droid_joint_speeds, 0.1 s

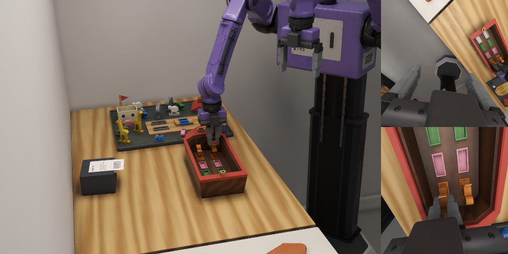R joints 125 -12 -2 96 27 -34 -48, 508 -197 895, 0 1 -100, 76 -65 -1, 15. L joints 146 0 13 64 23 -99 42, 586 175 1246, 0 0 -100, 0 -100 0, 94. Torso joints 828. Base. Camera 1914 874 1739, -70 -59 -41, -62 78 -4

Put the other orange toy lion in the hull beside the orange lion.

[-0.11, 0.02, -0.01, -0.04, -0.03, 0.08, -0.03, 1.00, 0.01, 0.00, 0.00, 0.01, 0.00, 0.00, 0.00, 0.00, 0.000, 0.000, 0.000, 0.00]
